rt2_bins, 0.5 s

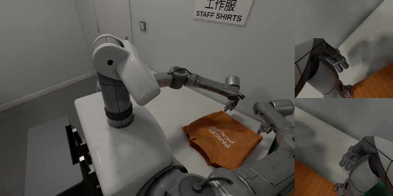R 835 -138 98, -23 0 -97, 97 1 -23, 38, tips 14 23 134, 24 78 135, 6 78 135, -11 78 132. L 835 79 96, -23 0 -97, -97 0 23, 38, tips 14 -24 134, 25 -78 135, 7 -78 135, -11 -78 132. Base. Camera -11 -257 792, 39 67 -63, 86 -52 -2

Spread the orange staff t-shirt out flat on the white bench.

0 135 128 150 128 106 127 161 128 128 128 128 128 128 128 128 128 128 128 128 135 129 150 129 109 128 161 128 128 128 128 128 128 128 128 128 128 128 128 128 128 128
